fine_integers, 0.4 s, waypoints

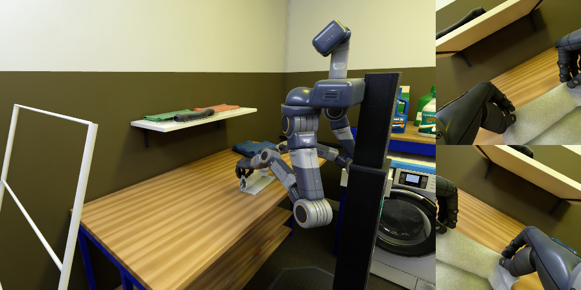R 407 -76 879, 34 24 -91, 93 5 36, 0, tips 19 33 125, 21 50 126, 7 47 126, -13 47 122, -28 49 109. L 401 81 878, 35 -22 -91, -94 -1 -35, 2, tips 15 -32 124, 21 -50 125, 4 -49 125, -13 -49 122, -27 -49 109. Base. Camera -224 986 1354, 64 -72 -28, -75 -66 -3
40734,-7646,87902,20103,22105,6328,7,1879,3347,12489,2072,5014,12553,692,4693,12566,-1257,4707,12189,-2783,4865,10896,40094,8080,87836,-20769,21350,-6224,184,1474,-3238,12419,2068,-4964,12536,386,-4879,12532,-1291,-4878,12236,-2731,-4862,10937,0,0,0

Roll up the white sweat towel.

39276,-7761,88270,19766,21564,7072,0,1890,6468,11162,1945,3222,11719,512,3837,12082,-1257,4699,12187,-2777,4861,10896,38617,8129,88139,-20319,20736,-6926,0,1800,-6138,11214,1921,-3216,11761,470,-4107,12116,-1235,-4784,12200,-2800,-4880,10927,-1,3,0
